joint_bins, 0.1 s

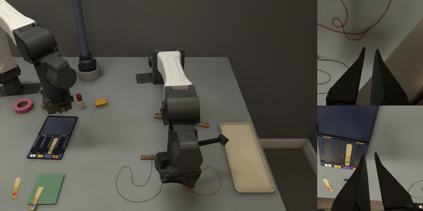R joints 42 22 83 70 93 29, 318 -52 100, 12 3 -99, -23 97 0, 14. L joints 4 67 16 84 87 -78, 607 299 52, 22 -7 -97, 97 15 21, 15. Camera 932 160 656, -72 11 -68, 16 99 0

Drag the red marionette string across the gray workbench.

128 128 128 128 128 128 48 127 125 135 122 130 155 51
